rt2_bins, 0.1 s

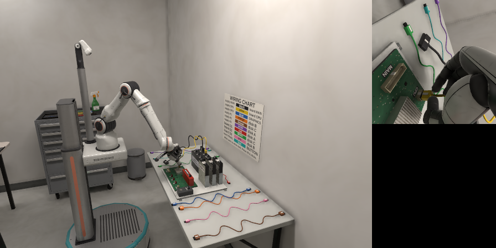R 536 -230 53, 57 0 -82, 1 100 1, 1, tips 24 50 155, 25 83 157, 9 62 105, -14 57 94, -31 55 84. Base. Camera 62 -1672 814, 33 90 -29, 94 -35 -1

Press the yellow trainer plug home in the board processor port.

0 128 128 126 128 128 128 254 128 128 128 128 128 128 128 128 128 128 128 128 128 128 128 128 128 128
